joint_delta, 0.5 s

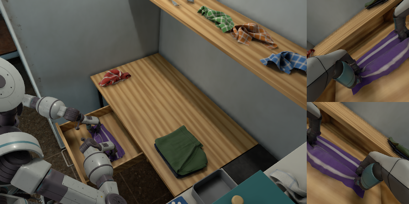R joints 72 41 -92 125 9 -82 88, 519 -34 733, 1 0 -100, 100 5 1, 0, tips 22 50 152, 31 71 154, 6 70 154. L joints 31 53 -42 128 12 -67 55, 522 207 734, 2 1 -100, -100 9 -1, 0, tips 23 -49 152, 31 -71 154, 6 -69 153. Torso joints 473. Base. Camera 235 -977 2212, 39 58 -71, 84 -54 2

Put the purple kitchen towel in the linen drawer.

R502498504490505508495524t499482502i499510500m500510501 L507495500491506501494520t497514501i499492500m500491501 B500500500
